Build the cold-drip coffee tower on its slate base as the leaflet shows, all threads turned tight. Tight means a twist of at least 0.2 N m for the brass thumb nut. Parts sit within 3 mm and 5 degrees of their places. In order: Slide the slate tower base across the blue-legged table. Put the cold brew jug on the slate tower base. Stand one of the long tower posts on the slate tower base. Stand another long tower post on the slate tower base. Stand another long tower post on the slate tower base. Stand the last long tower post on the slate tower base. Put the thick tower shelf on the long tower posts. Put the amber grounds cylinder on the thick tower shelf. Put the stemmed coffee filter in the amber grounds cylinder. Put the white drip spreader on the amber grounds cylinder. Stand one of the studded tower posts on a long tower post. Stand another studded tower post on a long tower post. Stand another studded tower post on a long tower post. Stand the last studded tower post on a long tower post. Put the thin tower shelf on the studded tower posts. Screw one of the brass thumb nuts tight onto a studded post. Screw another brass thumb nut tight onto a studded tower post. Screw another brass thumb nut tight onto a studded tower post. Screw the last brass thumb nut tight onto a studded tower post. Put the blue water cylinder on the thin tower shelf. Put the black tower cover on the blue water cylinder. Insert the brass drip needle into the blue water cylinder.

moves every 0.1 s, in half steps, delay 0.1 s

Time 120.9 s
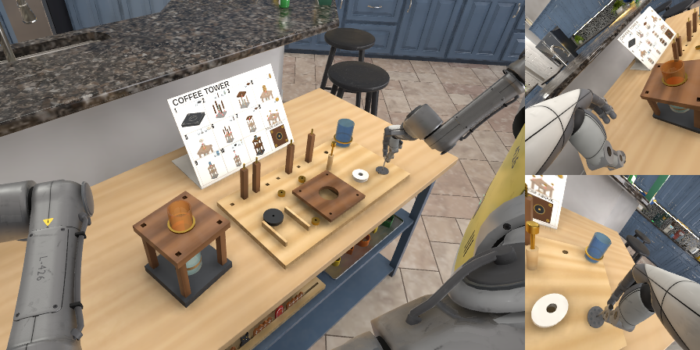C541 R606688496500600500496500600000t517538634i518562635m507547576r489544568e672578459 L412643362500600500528500404060t512487634i526411635m507411635r489456571e462596262

R500448498t501511497m500500497r500500497
R492426494t501510497i501488496m500500497r500501497
R480416489500498500500t501510497m500500497r500501497
R461420483500492500500
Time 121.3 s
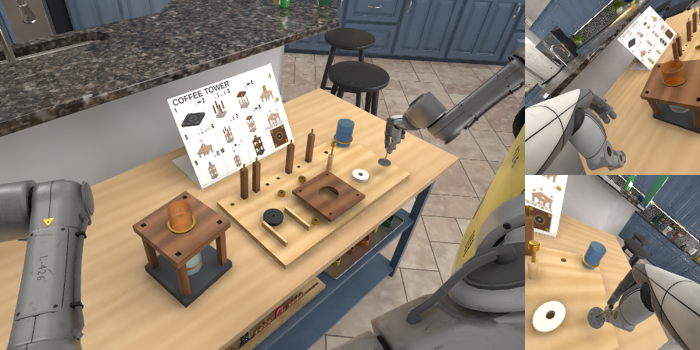C541 R604675496499600500496500600000t517538634i517562635m507547572r489544564e672566459 L412643362500600500528500404060t512487634i526411635m507411635r489456571e462596262

R441432476500484500500t501511497m500500497r500501497
R421446469500476498500
R407456465500472498500t501511497m500500497r500501498
R399464461498472500500t501511496i502489496m500501498r500501499e467534521
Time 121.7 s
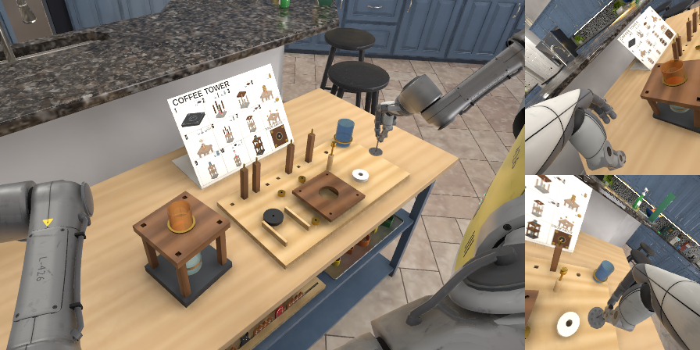C541 R589663490500600500480500598001t516538634i517562635m507548569r489545561e669564461 L412643362500600500528500404060t512487634i526411635m507411635r489456571e462596262

R397466459500472502500t501511496
R397466457500472502500t501511496
R399466455500474500500t501511497
R401466455500474500500t501511497
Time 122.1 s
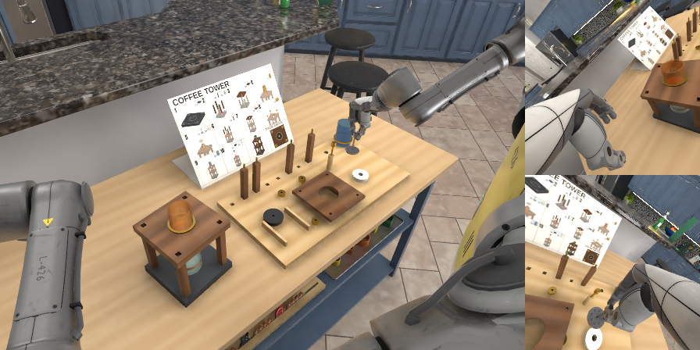C541 R567656482500600500461500592001t516538634i517562635m507548568r489546560e660573466 L412643362500600500528500404060t512487634i526411635m507411635r489456571e462596262

R401466453500472502500t501511497
R402466449500472502500t501512496
R404466447500472502500t501512496e423536520
R406466445500472500500t501512496
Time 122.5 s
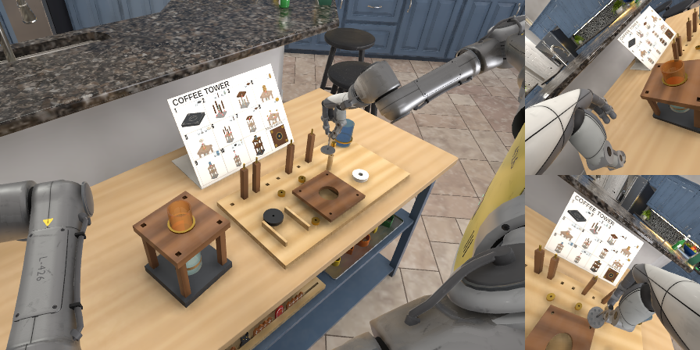C541 R543649470500600500441500581001t517538634i517562635m507548568r489546560e647582470 L412643362500600500528500404060t512487634i526411635m507411635r489456571e462596262

R406464445500472500500t501511497
R408464443500474502500t501511497
R410466439500474502500t501511497
R410466437500472500500t501511496
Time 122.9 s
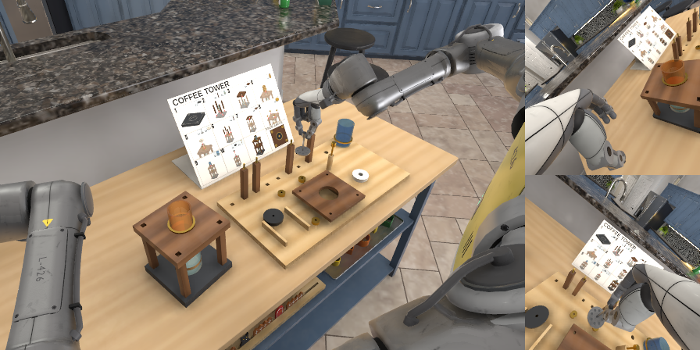C541 R526643460500600500428500570001t516538634i517562635m507548568r489546560e629588472 L412643362500600500528500404060t512487634i526411635m507411635r489456571e462596261

R410464435500472500500t501511496e402510503
R412466435500472502500t501511496e404504499
R414466433500472502500t501511497e406502495
R416464431498474502500t501511497
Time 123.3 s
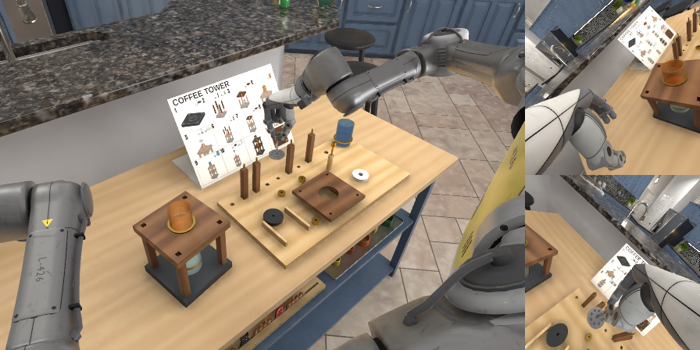C541 R506636446500600500415500553001t517538634i517562635m507548568r489546560e609590472 L412644362500600500528500404060t512487634i526411635m507411635r489456571e462596261

R418464429498474502500t501511497
R420466427500472502500t501511497
R422466425500472502500t501511497
R422464423500474502500t501512496e407486473
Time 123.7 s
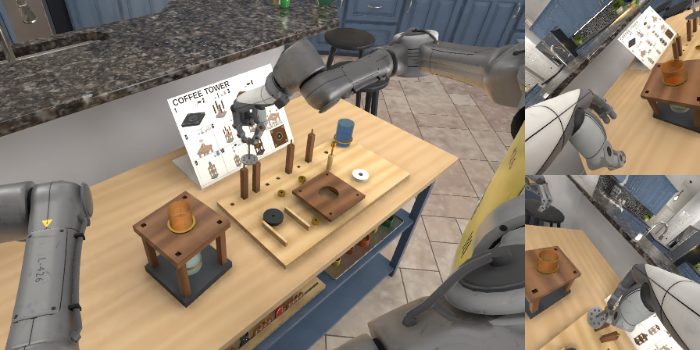C541 R489629431500600500407500536001t516538634i517562635m507548568r489546560e589589468 L412643362500600500528500404060t512487634i526411635m507411635r489456571e462596261

R424466424500474502500t501512496e407480469
R426466422500474502500t501511496
R427466420500472502500t501511497
R429466420500472502500t501511497
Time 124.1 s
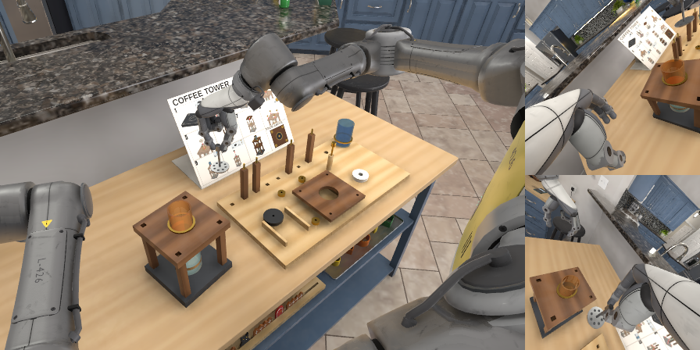C541 R470621412500600500401500514001t516538634i517562635m507548568r489546560e570585461 L412644361500600500528500404060t512487634i526411635m507411635r489456571e462596261

R430472422498472502500t501511497
R434492426498474502500t501511496
R444516436500478502500t501511496
R465546459500486502500t501511496
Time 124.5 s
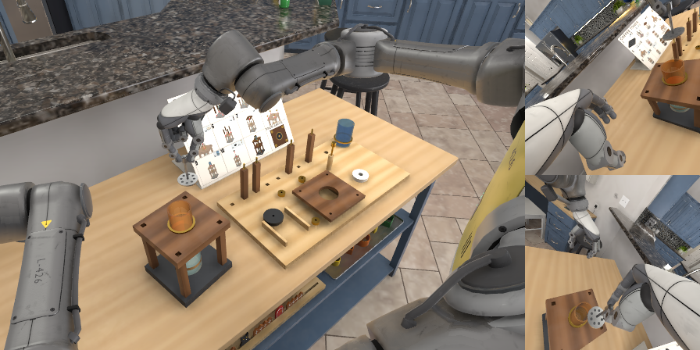C541 R458621399501600500400501498001t517538634i517562635m507548568r489546560e555583451 L412644361500600500528500404060t512487634i526411635m507411635r489456571e462596261

R485564479t501511497e487534478
R496560494t501511497
R502544500t501511497
R506524502t501511497
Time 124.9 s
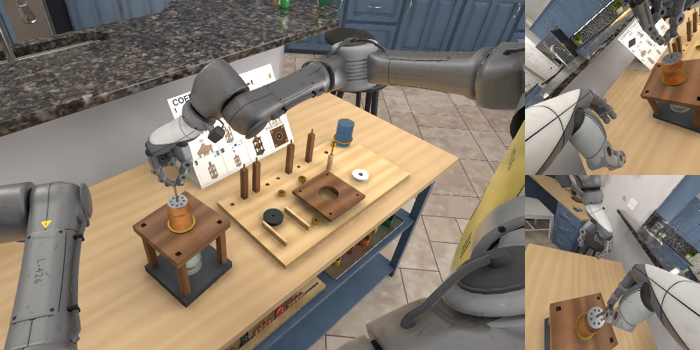C541 R455633396500600500400500495001t516538634i517562635m507548568r489546560e554589448 L412643362500600500528500404060t512487634i526411635m507411635r489456571e462596261

Rt501511497
Rt501511497
Rt501511496
Rt501511496
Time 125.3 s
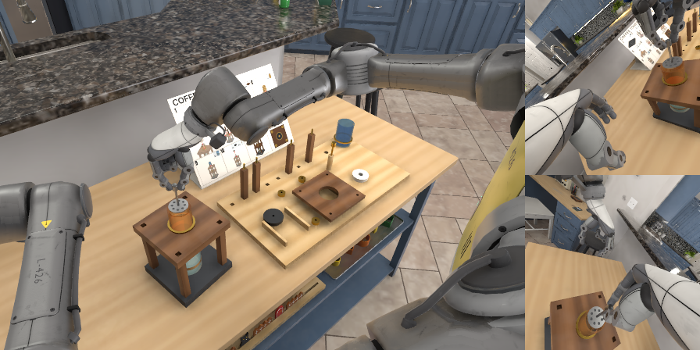C541 R455634396500600500400500495001t516538634i517562635m507548568r489546560e554590448 L412644361500600500528500404060t512487634i526411635m507411635r489456571e462596261

Rt501511496
R504498502t501511497
R506498504t501511497
Rt501511497
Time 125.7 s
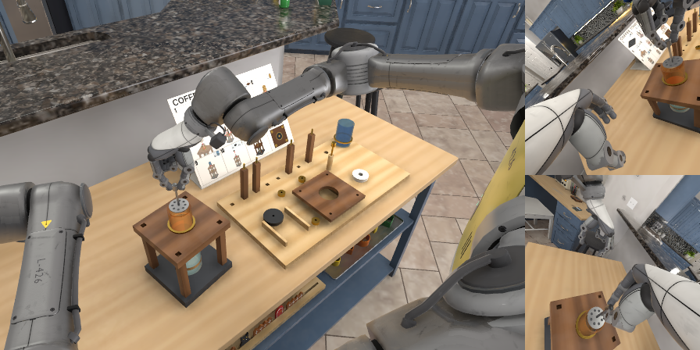C541 R455634396500600500400500495001t516538634i517562635m507548568r489546560e555591448 L412644361500600500528500404060t512487634i526411635m507411635r489456571e462596261

Rt501511497
Rt501511497
Rt501511496
Rt501511496
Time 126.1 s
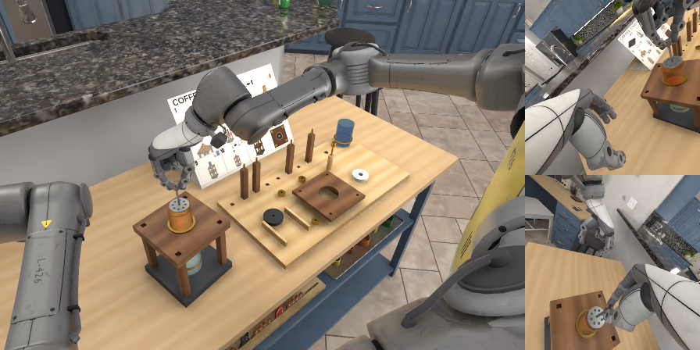C541 R455634396500600500400500495001t516538634i517562635m507548568r489546560e555591448 L412644361500600500528500404060t512487634i526411635m507411635r489456571e462596261

Rt501511496
Rt501511497
Rt501511497
Rt501511497
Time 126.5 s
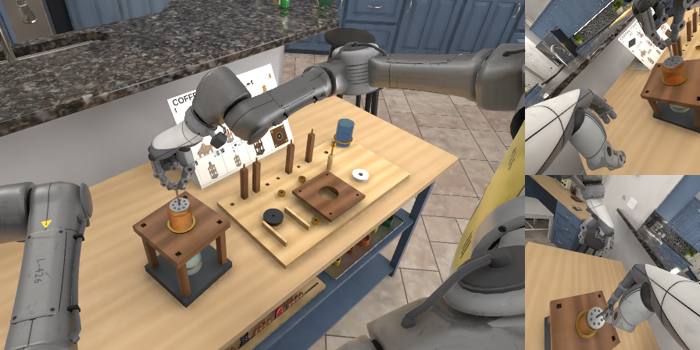C541 R455634396500600500400500495001t516538634i517562635m507548568r489546560e555591448 L412644361500600500528500404060t512487634i526411635m507411635r489456571e462596261

Rt501511497
Rt501511497
R504500500t501511497
R504504502500500502500t501511496
R502508502500500504500t501511496
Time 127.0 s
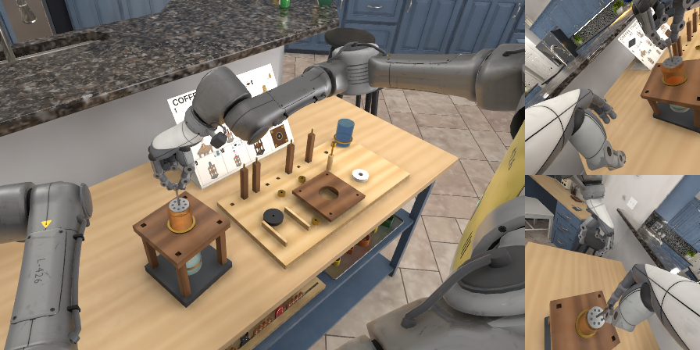C541 R455634396499600500400499495001t516538634i517562635m507548568r489546560e555591448 L412644361500600500528500404060t512487634i526411635m507411635r489456571e462596261

R502508502t501511496
R502508502500500502500t501511497
R504506500t501511497
R504506500t501511497
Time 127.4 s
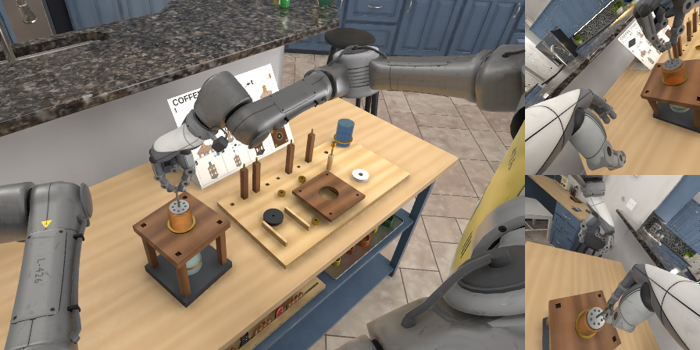C541 R455636397498600500400498495001t516538634i517562635m507548568r489546560e556593448 L412644361500600500528500404060t512487634i526411635m507411635r489456571e462596261

R504504500t501511497
Rt501511497
Rt501511497
Rt501511496
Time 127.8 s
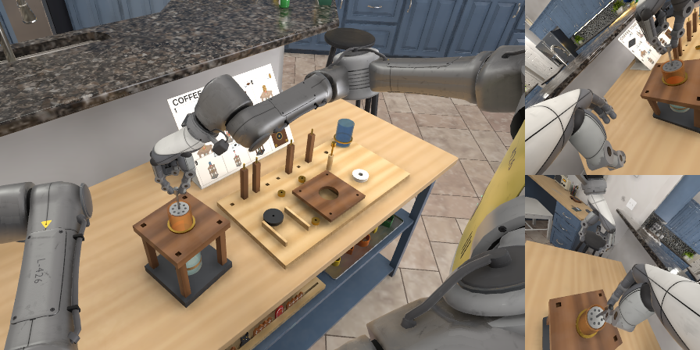C541 R455637397498600500400498495001t516538634i517562635m507548568r489546560e556593448 L412644361500600500528500404060t512487634i526411635m507411635r489456571e462596261

Rt501511496
R504508500t501511496
R504524500t501511497
R502536500t501511497
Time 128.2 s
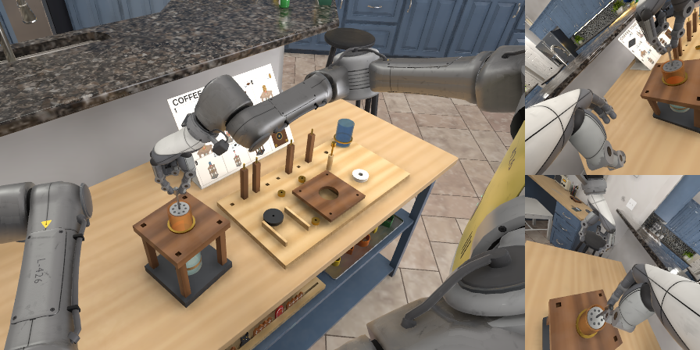C541 R455639397498600500400498495001t517538634i517562635m507548568r489546560e556595448 L412644361500600500528500404060t512487634i526411635m507411635r489456571e462596261

R502540500t501511497
R504542500t501511497
R504540500t501511497
R504532502t501511497
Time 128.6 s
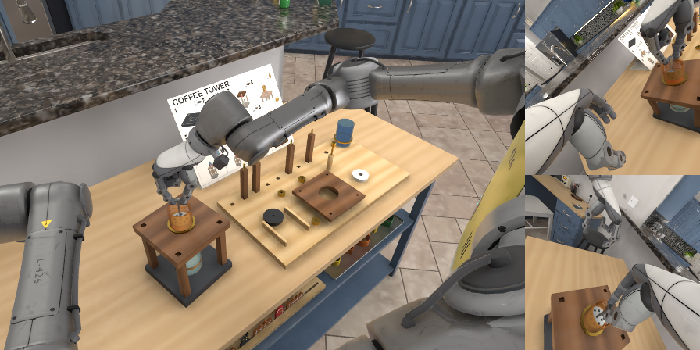C541 R455648397498600500400498495001t516538634i517562635m507548568r489546560e557600446 L412644361500600500528500404060t512487634i526411635m507411635r489456571e462596261

R504522502t501511496
R502510500t501511496
Rt501511496
Rt500511497
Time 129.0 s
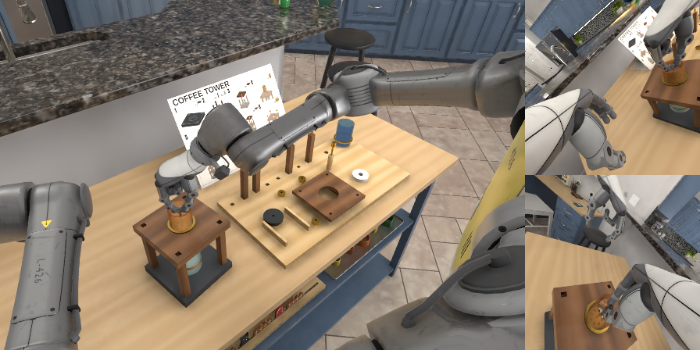C541 R455652397498600500400498495001t517538634i517562635m507548568r489546560e558602445 L412644361500600500528500404060t512487634i526411635m507411635r489456571e462596261

R504498500t500511497
Rt500511497
Rt500505499i501495499
R504496500t500500499i500501500
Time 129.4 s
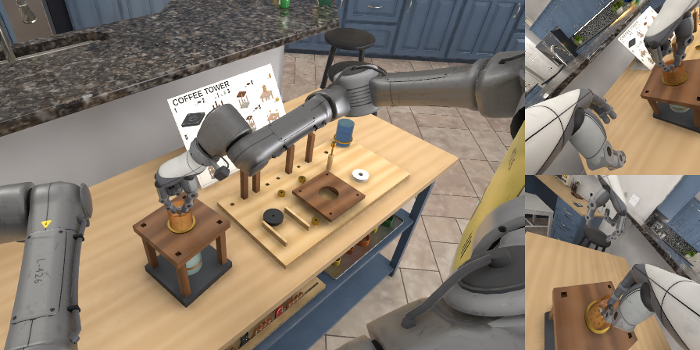C541 R455652397498600500400498495001t516538634i517562635m507548568r489546560e558602445 L412644361500600500528500404060t512487634i526411635m507411635r489456571e462596261

Rt500499500
R504496500
Rt500498500i500501500
R502496500t500498500i500502500
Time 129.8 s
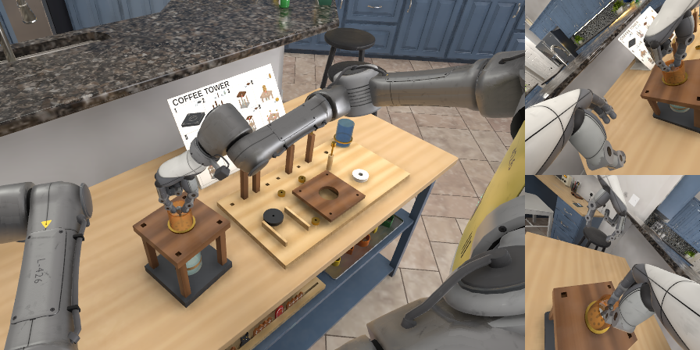C541 R455652397498600500400498495002t516537634i517563635m507548568r489546560e558602445 L412644361500600500528500404060t512487634i526411635m507411635r489456571e462596261

R502482500t499496500i499503500
R504458502t499496500i499504500
R512436506i499503500m500500502r500499502e499460520
R524424515t500500501m500501504r500499505e505452528
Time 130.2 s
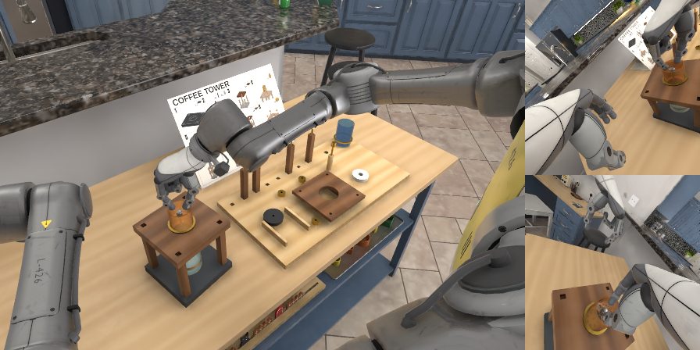C541 R455646397497600500400497495008t516533634i517566635m507548568r489546560e557598447 L412644361500600500528500404060t512487634i526411635m507411635r489456571e462596261

R537436523498504500500t500497500i500504500m500500505r500499506e519464533
R549462532498512500500t499494500i500507500m500498508r500499506
R565492544500520500500t499491500i500510500m499498507r500499505
R578514555500526498500t498489500i499511500r500499504
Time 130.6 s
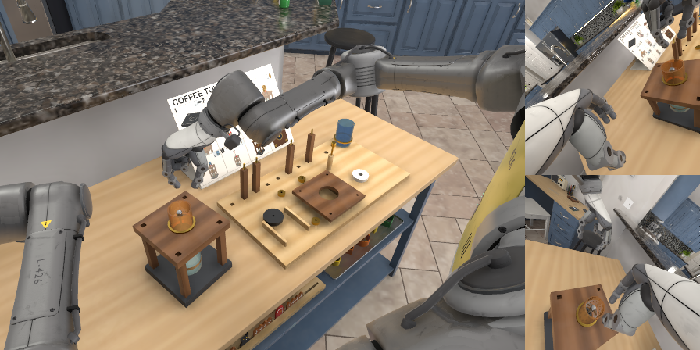C541 R463635402497600499400497501015t515529634i517573635m507547576r489544567e565594455 L412644361500600500528500404060t512487634i526411635m507411635r489456571e462596261

R588526559500528498500t498489500i499511500m500500502r500499503
R592530561500528498500t498489500i500510500m500500502
R592532563500526498500t498489500i500510500e585520533
R592534565500526498500t498491500i500509500e589514531
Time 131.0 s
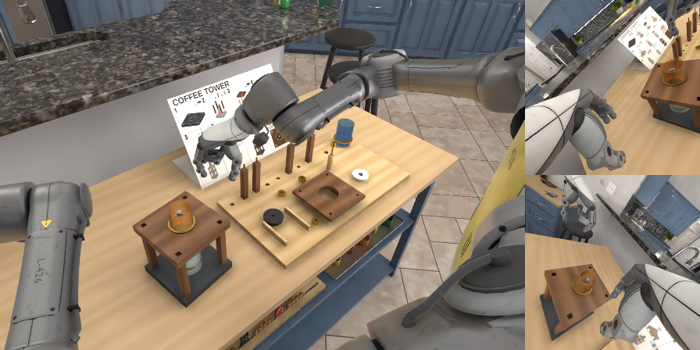C541 R481641415497600500402497521035t513515634i516587635m507547580r489543571e582600462 L412643361500600500528500404060t512487634i526411635m507411635r489456571e462596261

R594534563500526498500
R594532563500526498500i500502500
R594532563500526496500
R592534563500528496500e592502515
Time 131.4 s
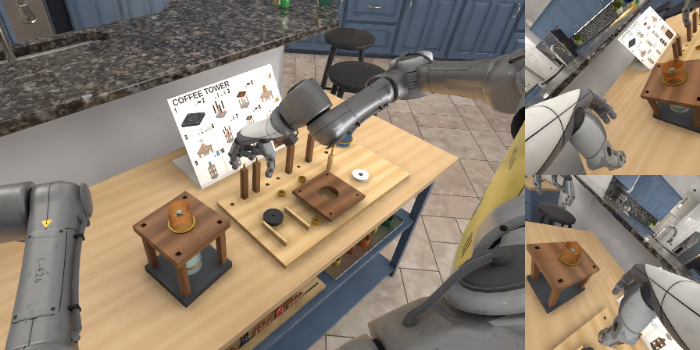C541 R500647428497600500408497539046t512508634i516594635m507547580r489543571e603603467 L412643362500600500528500404060t512487634i526411635m507411635r489456571e462596261

R592534563500528498500e592498511
R592532563500526498500e594496507
R592532563500526498500e592494503
R592532561500526498500e588486501
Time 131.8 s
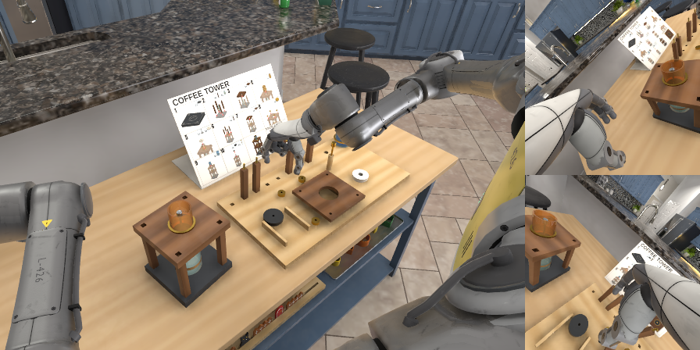C541 R519654441498600500417499556046t512508634i516593635m507547580r489543571e623602468 L412643362500600500528500404060t512487634i526411635m507411635r489456571e462596261

R592532561500526500500e586482497
R590530561500526500500e584478495
R590530561500526498500e578474492
R592530561500526498500e572474488
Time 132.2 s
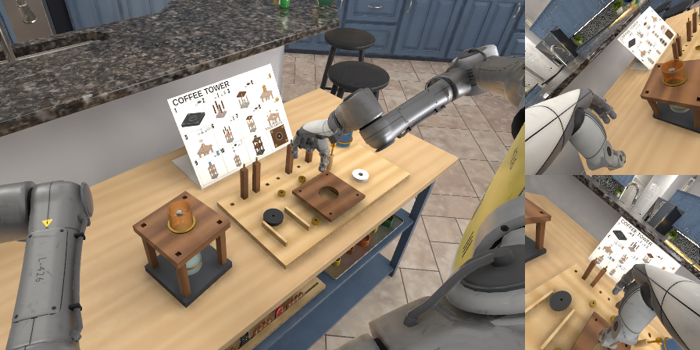C541 R540662456499600499431499572046t512508634i516593635m507547580r489543571e642597467 L412643362500600500528500404060t512487634i526411635m507411635r489456571e462596261

R592532561502526498500e568470488
R590530561502526498500
R590530561500526498500
R590530561500526500500
